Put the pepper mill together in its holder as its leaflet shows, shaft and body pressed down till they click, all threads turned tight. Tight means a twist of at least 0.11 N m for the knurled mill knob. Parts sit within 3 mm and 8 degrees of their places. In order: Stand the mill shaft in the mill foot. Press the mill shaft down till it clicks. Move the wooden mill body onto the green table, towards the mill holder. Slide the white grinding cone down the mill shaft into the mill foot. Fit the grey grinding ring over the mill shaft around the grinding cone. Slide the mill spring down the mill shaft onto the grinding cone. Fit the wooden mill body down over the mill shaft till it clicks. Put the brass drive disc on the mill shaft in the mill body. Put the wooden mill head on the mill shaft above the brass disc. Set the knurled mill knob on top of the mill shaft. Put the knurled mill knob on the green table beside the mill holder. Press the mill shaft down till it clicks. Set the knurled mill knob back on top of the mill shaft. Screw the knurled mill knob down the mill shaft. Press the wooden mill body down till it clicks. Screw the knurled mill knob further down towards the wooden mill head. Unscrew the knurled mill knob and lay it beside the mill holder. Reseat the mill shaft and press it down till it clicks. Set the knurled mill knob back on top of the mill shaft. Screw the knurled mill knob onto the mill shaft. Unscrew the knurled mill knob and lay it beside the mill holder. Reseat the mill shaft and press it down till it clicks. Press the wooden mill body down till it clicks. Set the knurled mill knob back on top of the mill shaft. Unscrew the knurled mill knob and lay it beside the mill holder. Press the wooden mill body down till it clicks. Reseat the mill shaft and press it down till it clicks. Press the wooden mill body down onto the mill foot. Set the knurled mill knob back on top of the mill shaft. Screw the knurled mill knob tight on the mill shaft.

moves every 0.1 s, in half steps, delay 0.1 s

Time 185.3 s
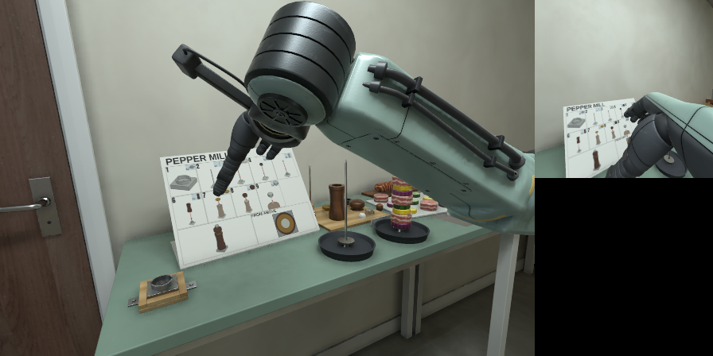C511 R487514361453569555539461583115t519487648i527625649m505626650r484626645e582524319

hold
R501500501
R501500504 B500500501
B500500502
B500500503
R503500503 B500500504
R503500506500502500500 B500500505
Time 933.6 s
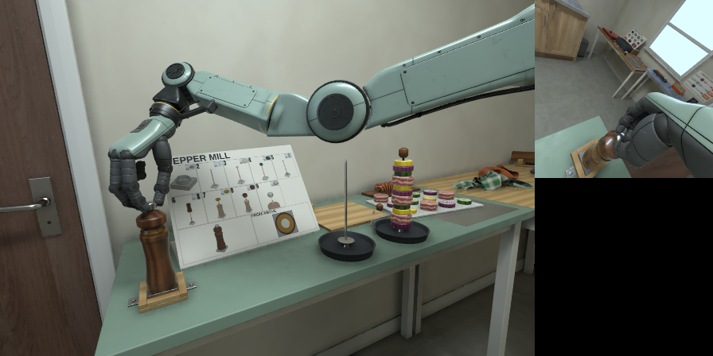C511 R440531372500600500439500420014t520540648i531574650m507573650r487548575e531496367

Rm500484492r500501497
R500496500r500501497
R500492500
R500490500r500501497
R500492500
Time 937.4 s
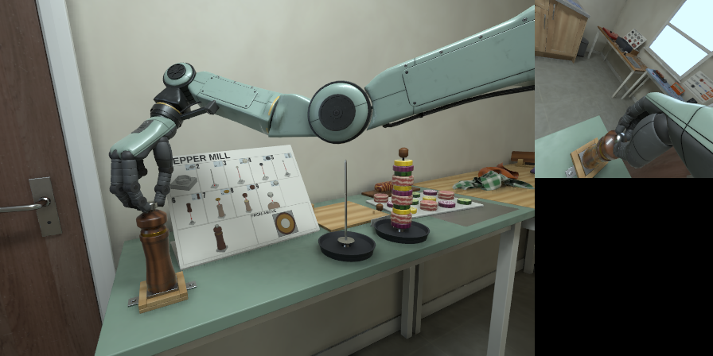C511 R440531372499600500439500420014t520540649i532573649m509572649r486552568e531496367

hold
R500512500
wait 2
R500508500
R500506500
hold
R500506500
hold
Rt506534485m498485493
hold
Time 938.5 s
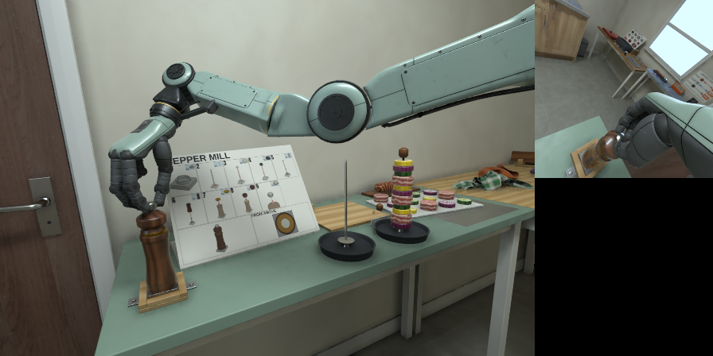C511 R440531372500600500439500420014t520540648i532573649m508572649r486552568e531496367

hold
hold
R500504500t505533486i496481493
R500502500
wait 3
R500500500
R500498500
hold
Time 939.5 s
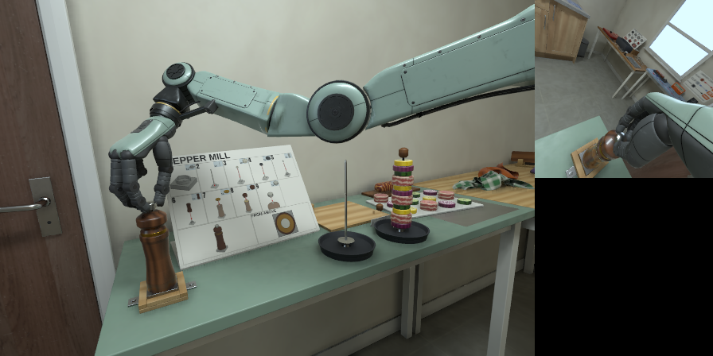C511 R441531372500600500439500420013t521541648i532575650m506572649r486552568e531496367

hold
Rt504532486i496479492m501486494
hold
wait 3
R500498500
R500496500
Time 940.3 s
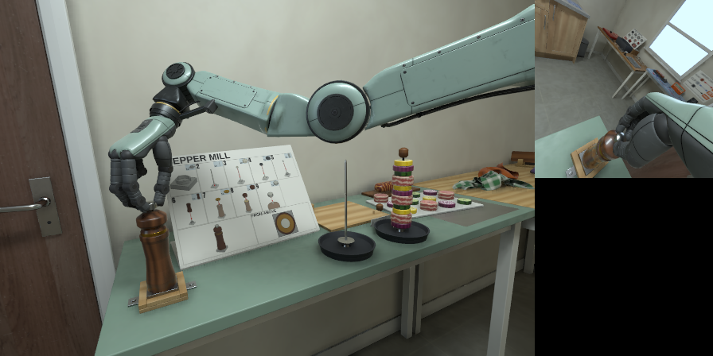C511 R440531372500600500439500420014t521541648i531575650m508572649r486552568e531496367

hold
Rt503533486
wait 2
R502498499
hold
R500498500
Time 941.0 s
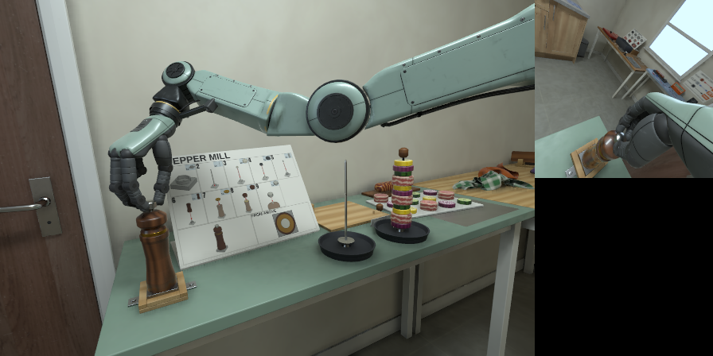C511 R440531372500600500439500420014t521541648i531575650m508572650r486552568e531496367

R500498500
hold
Rt502532486
hold
hold
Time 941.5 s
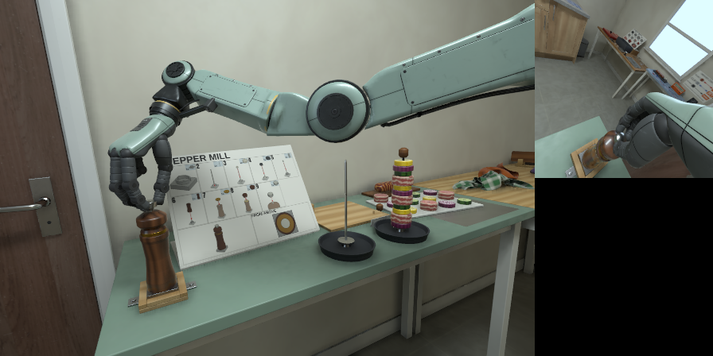C511 R440530372500600500439500420014t521541648i531575650m508572650r486552568e531496367

hold
R500498500500518500500
R500498500500538500500
R502500499500548500500
R502500499500556500500
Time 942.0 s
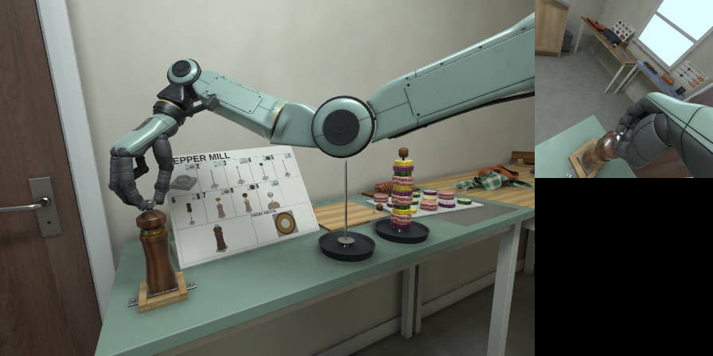C511 R440530372500600500422500437014t521541648i531575650m508572650r486552568e534506365

R500502500500562500500
R500502500500566500500
R502500499502574499500
R500500497502578499500
R500500497502580499500
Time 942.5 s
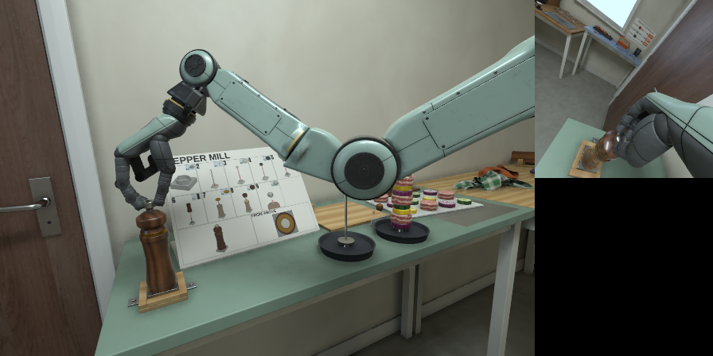C511 R441530372500600499400500500014t521541648i531575650m508572650r486552568e539521355

R500500497502584499500
R500500497502586499500
R500502497502586499500
R499500498503584497500
R499500498503582497500
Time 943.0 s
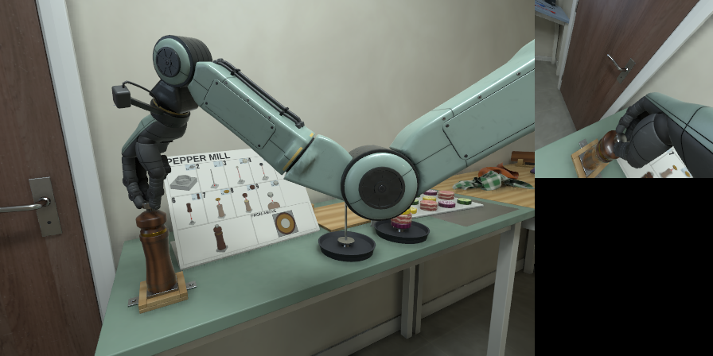C511 R441531372499600499432500574014t521541648i531575650m508572650r486552568e536521342

R499500498502580499500
R499500498502570499500
R500498500502562496500
R502498499502560496500
R500500497502552499500
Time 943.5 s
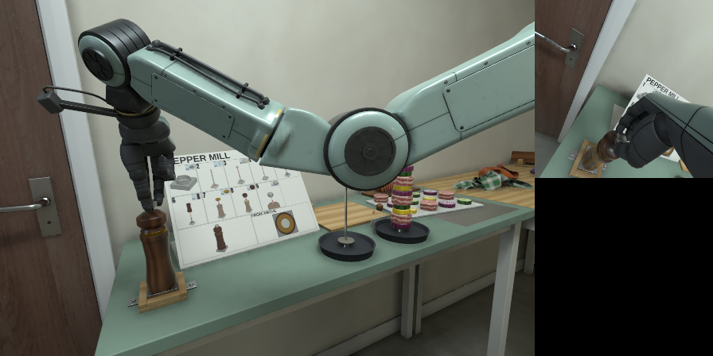C511 R441531372500600500493500600014t521541648i531574650m508572650r486552568e527505336

R499500498500544500500
R500498500500538500500
R501498502500522500500
R500500500
hold
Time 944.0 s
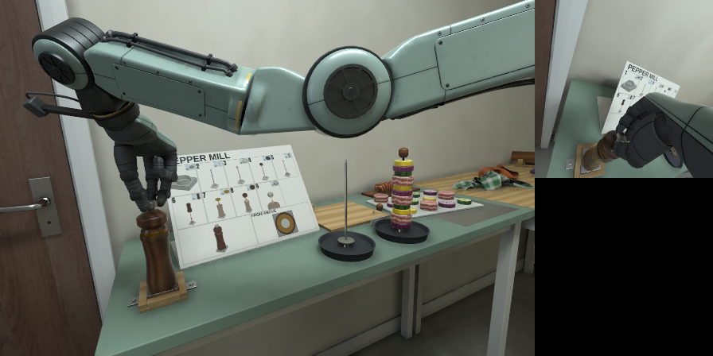C511 R441531371500600500520500598014t521541648i531574650m508572650r486552568e523492335

hold
R500508500
R500514500
R500520500
R500524500499498498500t502532487
R498524501499482498500
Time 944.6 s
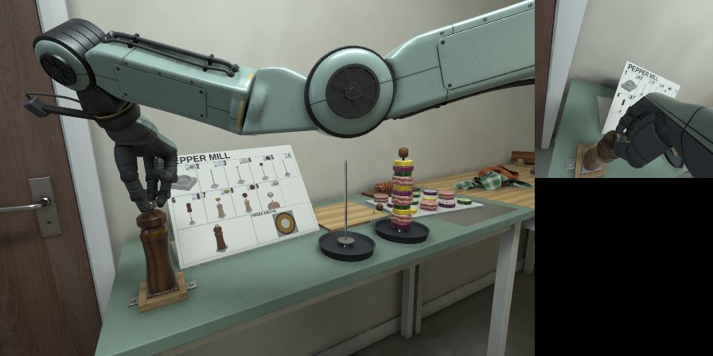C511 R441531371499600500520500598014t521541648i531574650m508572649r486552568e523493335

R498522501500466497500
R501522502500458497500t503533486i497483494m499485493
R501522502499450498500
R501522502499442498500
R500522500500438497500
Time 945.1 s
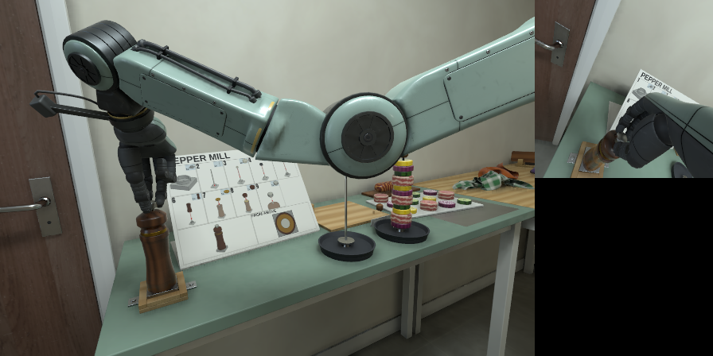C511 R440532372499600500483500599013t521541648i532575650m507571649r486552568e530511336

R501520502500432497500
R501520502499422498500
R500520503499418498500
R500520503500416497500
R500520503499414498500
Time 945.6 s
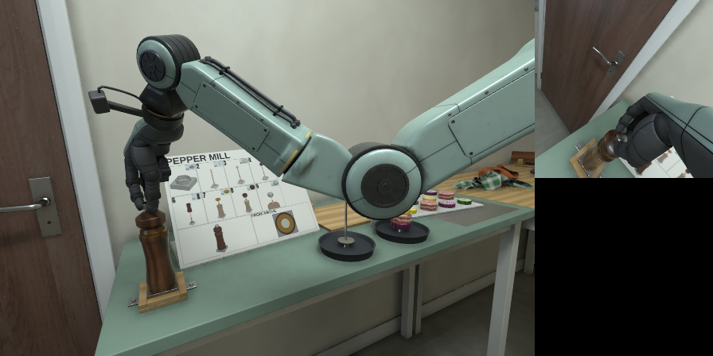C511 R441532372499600500429499570013t521542648i532575650m507571649r486552568e537522342

R498520501499414498500
R500520503499414498500
R500518503499416498500
R498518501499418498500
R498518501497422500500
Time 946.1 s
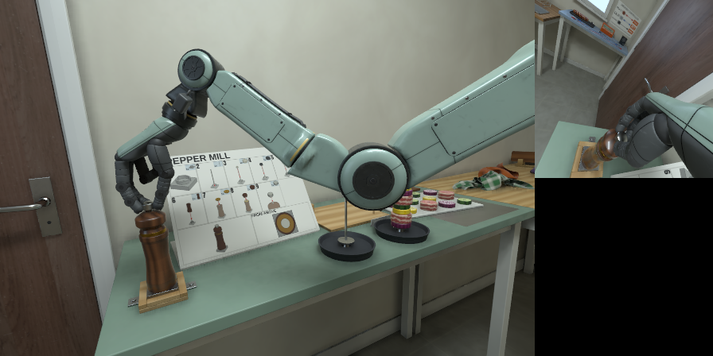C511 R441532372500600501400500496012t521542648i532575650m507571648r486552568e539521355

R500516500496428498500
R501516502497432497500
R498516501499436498500
R498516501500446500500
R500516500499456498500
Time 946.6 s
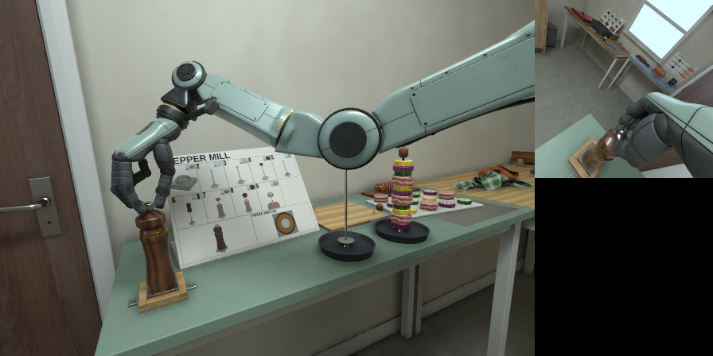C511 R440532372500600500424500434012t521542648i532575650m507570648r486552568e534505365

R500516500499474498500
R501516502
hold
hold
hold
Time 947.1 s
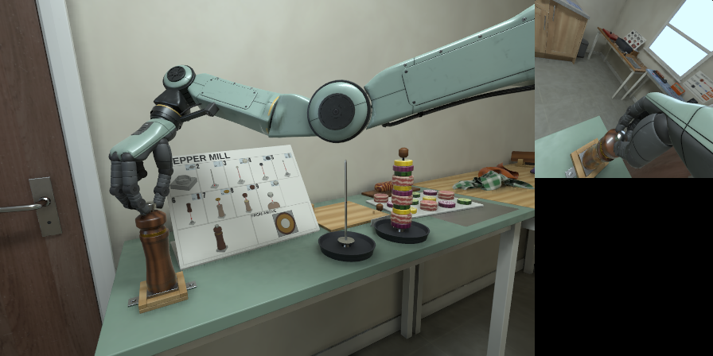C511 R440532372499600499439499420012t521542648i532575650m507570648r486552568e531496367

R500510500
R500504500
R498500501
R498496501
R501496502
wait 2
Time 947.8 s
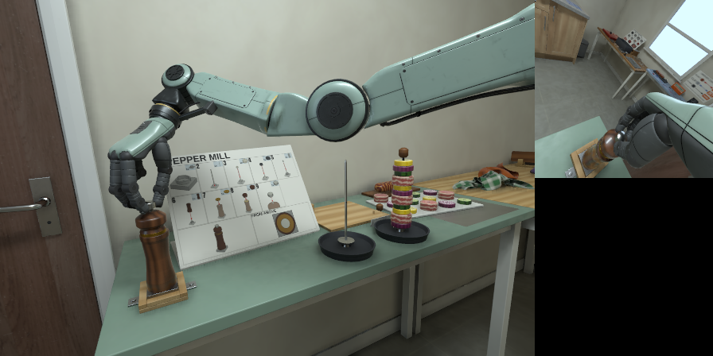C511 R440532372500600499440499420012t521542648i532575650m507571648r486552568e531495367

hold
Rt501525491i497486496m500490496
Rt500509498i499495499m500497499
Rt500499500i500501500m500500499
Rm500500499
Rt500500499m500500499
Rt500500499i500501499m500501500
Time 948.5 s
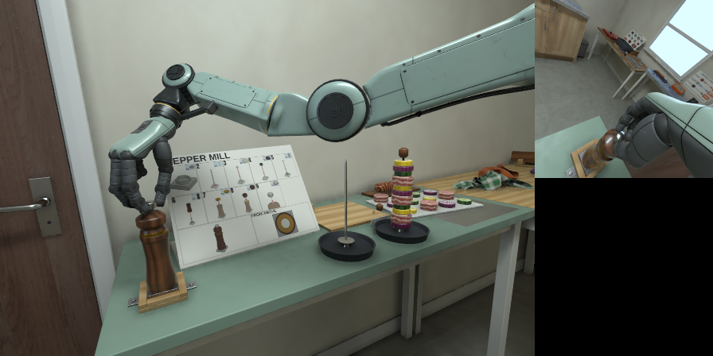C511 R440532372500600500440500420017t521539648i533577650m507572648r486552568e531495367

Rt500498499i500503499m500503500
Rt499493500i499507500m500508501r500498503
Rt499490501i498508500m501511501r501497507
Rt499493501i498504500m501507501r501497508
Ri499499500r501498507
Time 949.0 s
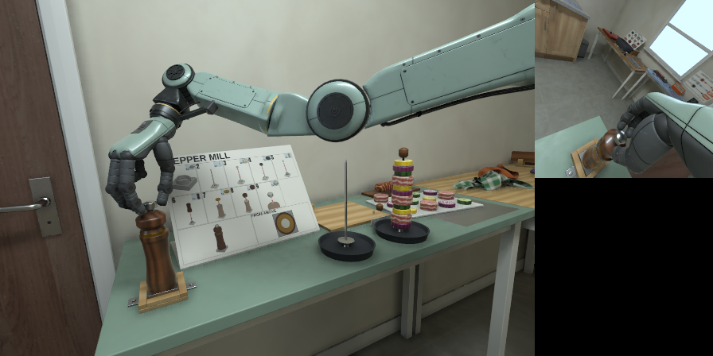C511 R440532372500600500440500420035t520530648i531585650m508583649r487549574e531495367

Rr500500505
hold
Rr500500502
hold
hold
R500500500500518500500
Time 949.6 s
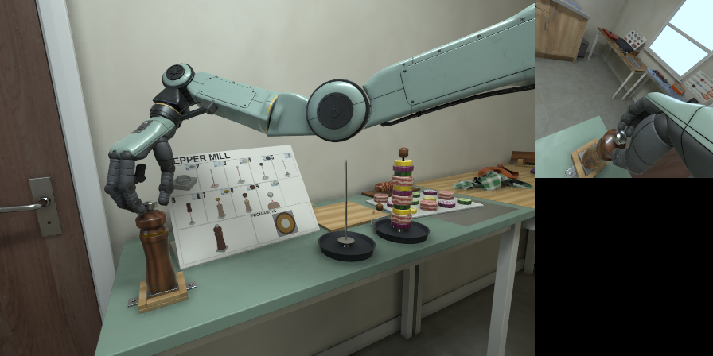C511 R440532372500600500440500420034t520530648i531583650m508583650r487548579e531495367

R500500500500538500500
R502500499500546500500
R502500499502554499500
R502500499502562499500
R500500497500566500500
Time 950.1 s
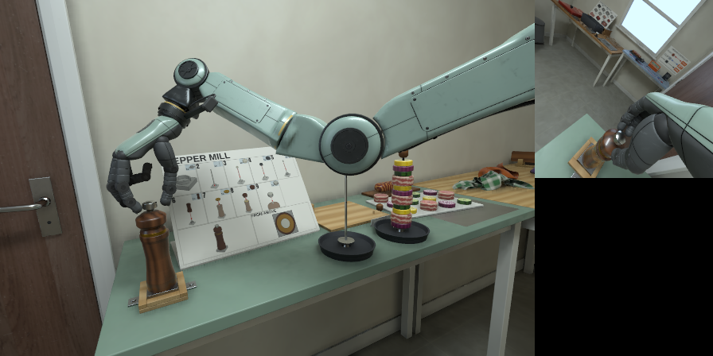C511 R440531372500600500413500451034t520530648i531583650m508583650r487548579e536509364

R500500497500572500500
R502502499502578499500
R500500497502582499500
R499500498502582499500
R499500498503584500500
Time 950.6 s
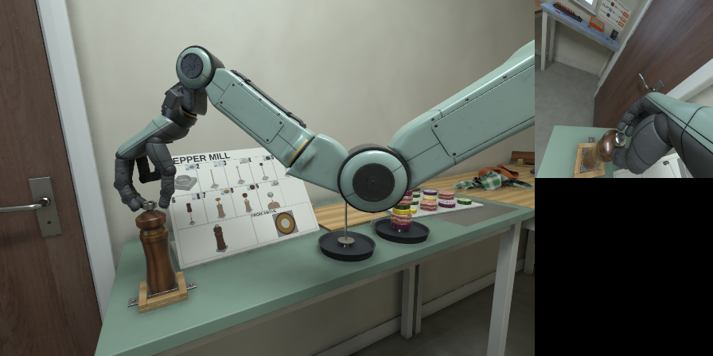C511 R441531372500600499405500530034t520530648i531583650m508583650r487548579e539523350

R500500497502586499500
R500500497503586497500
R499500498503584497500
R497498497503580497500
R500498497503570497500
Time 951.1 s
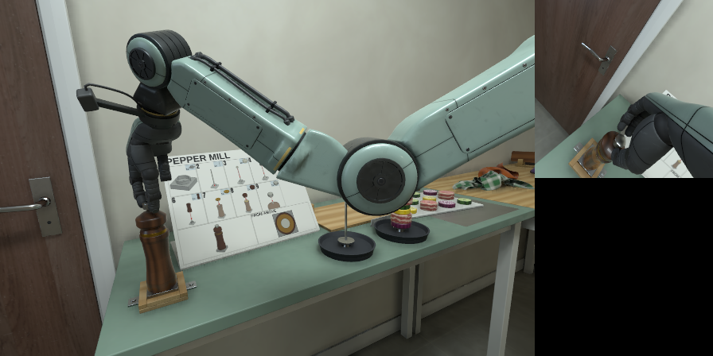C511 R441531372499600499457501590034t520530648i531583650m508583650r487548579e533516339

R502498499502564499500
R499500498502560499500
R499498498500552497500
R500498497500544497500
R500498500502538499500
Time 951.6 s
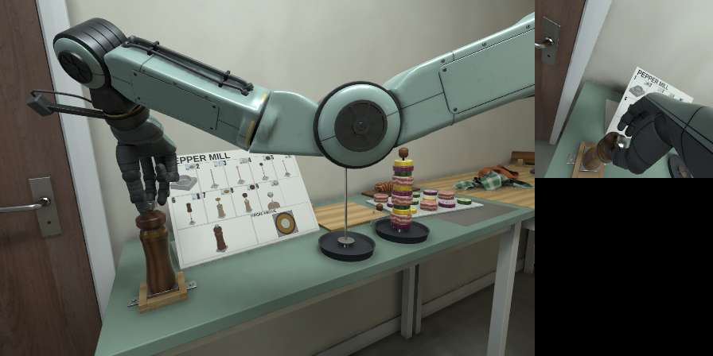C511 R440531371500600500510500600034t520530648i531583650m508583650r487548579e524498335

R500498500500524500500
hold
hold
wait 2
Rt500502500i500497500m500497500
Rt500504500i500495500m500495500
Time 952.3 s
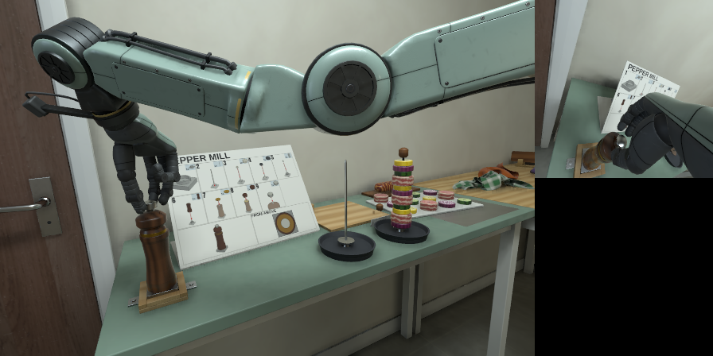C511 R440531371500600500520500598034t520530648i531583650m508583650r487548579e522492335

hold
Rt500504500i500495500m500495500
Rt500503500i500495500m500495500
Rt500503500i500495500m500495500
Rt499498500i500495500m500495500
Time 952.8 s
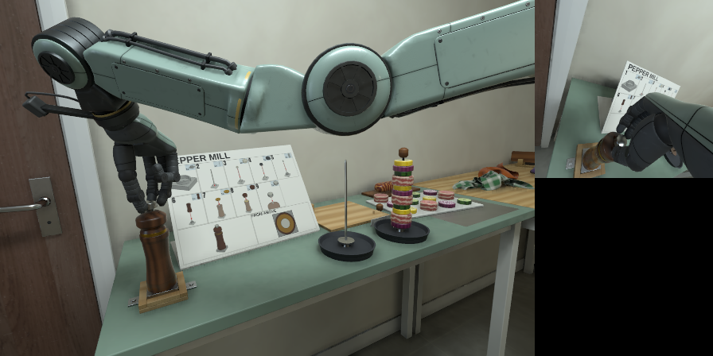C511 R440531371500600500520500598021t520534649i531575650m508575650r487548579e522492335

Ri500495500m500495500
Rt500504499i500498499m500499499
Rt502520495i499494497m500495497r500500498
Rt503533489i498489495m499490494r500500496
Rt504534487i497484494m499485493
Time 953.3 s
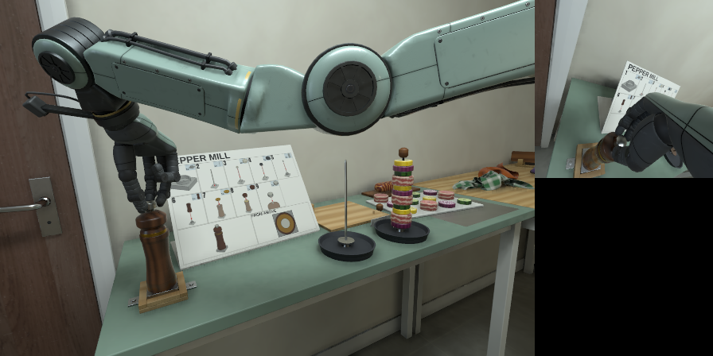C511 R440531371500600500520500598016t520537648i531572649m508572649r487548578e523492335

Ri497483494r500500496
Ri496482494m500485493r500500497
Rr500500497
Rr500501497
hold
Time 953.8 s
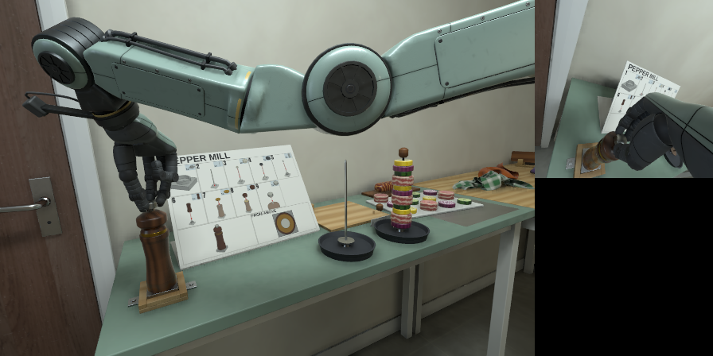C511 R440531371500600500520500598014t520538648i531572650m508571649r487548573e522492335

R500504500i497482492r500501497
R500510500
R501516502i497482493r500501497
R500520500
R500522500499492498500
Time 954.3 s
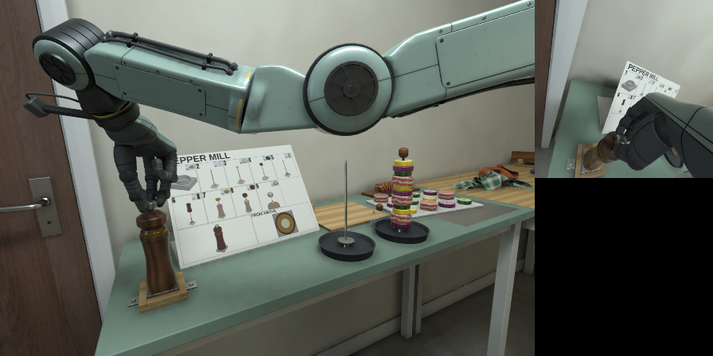C511 R440531371499600500520500598014t520538648i530572649m508571649r487550569e523492335

R500522500500476497500r499502499
R500520500502464499500t503532487i497483493
R500520500499456498500
R500518500499446498500
R501518502499440498500
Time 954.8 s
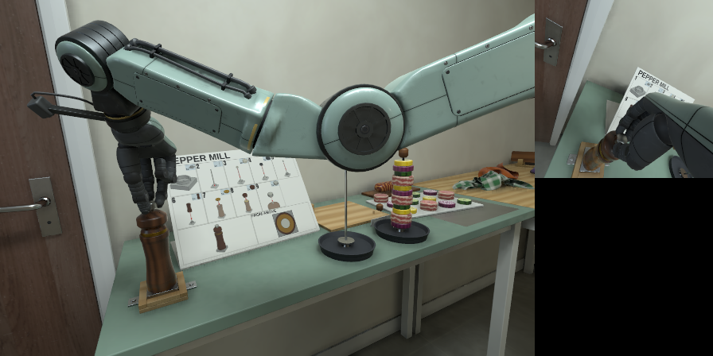C511 R440532371499600500495500600014t521538648i530572650m508571648r486552567e527504335

R501518502499436498500
R500518500499428498500
R500518500499420498500
R501516502500416500500
R500516503500416500500
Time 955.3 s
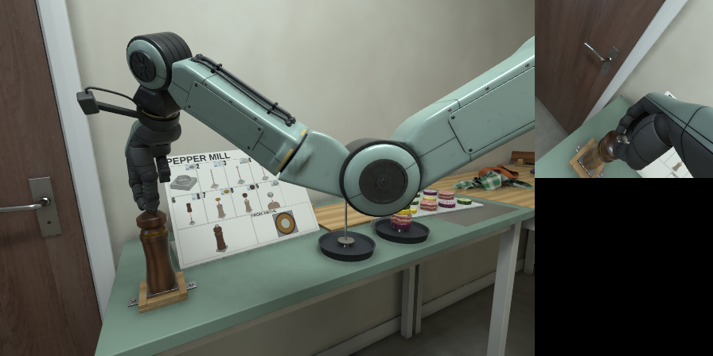C511 R441532372500600500430500571014t521538648i530572649m508570648r486552567e537522343

R500516503499416498500
R498516501499414498500
R498516501499414498500
R500516503496416498500
R501516502496420498500
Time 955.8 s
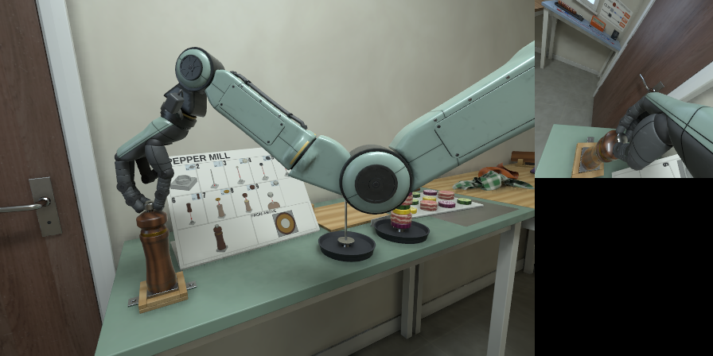C511 R440532372500600501400500506014t521538648i530573649m508570648r486552567e540522353

R500516503497426500500
R498514501499430498500
R500514500499434498500
R498514501497442500500
R498514501499450498500
